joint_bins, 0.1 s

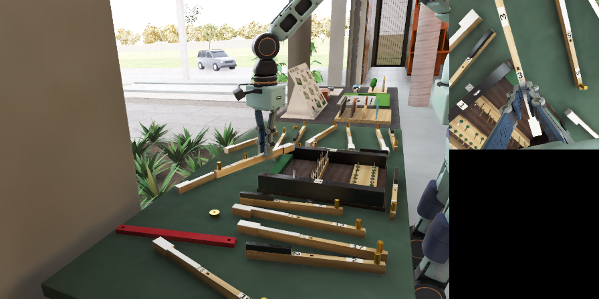R joints -30 49 -2 86 2 44 -38, 530 274 94, 1 0 -100, 91 -42 1, 10. Torso joints 445. Base. Camera 234 1129 405, 42 -85 -32, -90 -43 -5

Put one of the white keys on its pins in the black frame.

118 121 121 145 135 120 156 0 128 128 128 128
